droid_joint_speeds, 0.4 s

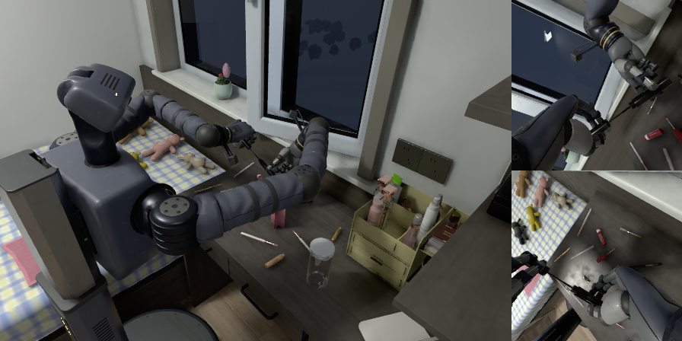R joints 89 26 -88 53 124 -96 33, 554 -111 191, -84 35 -41, 52 32 -79, 12, tips 15 32 124, 24 58 126, 6 59 125, -10 43 56, -22 42 51. L joints 95 16 -92 114 27 -99 67, 558 4 252, 52 33 -79, -84 34 -41, 13, tips 15 -34 123, 24 -62 125, 6 -61 125, -10 -43 56, -22 -41 51. Torso joints 604. Base. Camera -239 -703 880, 63 52 -57, 64 -77 0

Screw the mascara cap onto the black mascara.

[0.00, 0.00, 0.00, 0.00, 0.00, 0.00, 0.00, 1.00, 0.000, 0.000, 0.000, 0.000, 0.000, 0.000, 0.000, 0.000, 0.000, 0.000, 0.000, 0.000, 0.000, 0.000, 0.000, -0.05, -0.15, -0.03, -0.10, -0.05, -0.04, 0.04, 1.00, 0.000, 0.000, 0.000, 0.000, 0.000, 0.000, 0.000, 0.000, 0.000, 0.000, 0.000, 0.000, 0.000, 0.000, 0.000, 0.000, 0.000, 0.000, 0.000]
